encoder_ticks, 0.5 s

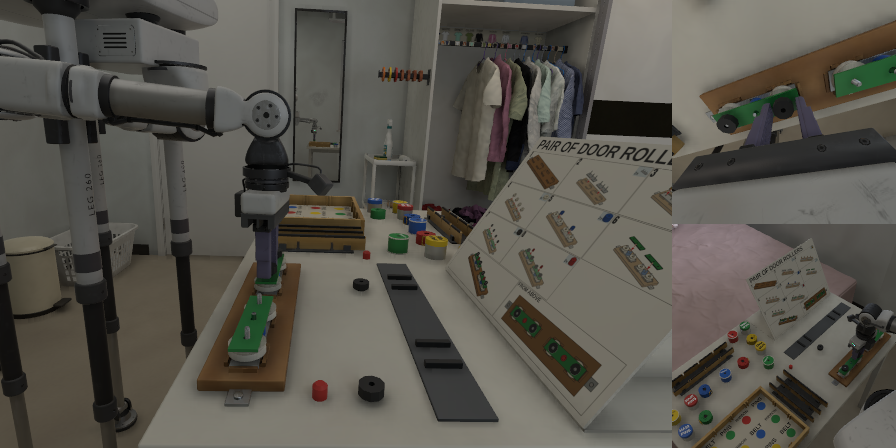R joints 99 95 -92 121 -87 86 12, 563 -260 57, 0 0 -100, 17 -99 0, 33. Torso joints 553. Base. Camera 792 -794 274, -22 94 -25, 97 23 4
3179,3132,1002,3429,1063,3022,2186,33,553,0,0,2048

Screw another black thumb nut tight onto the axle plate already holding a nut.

3180,3106,1006,3429,1044,3038,1405,33,559,0,0,2048
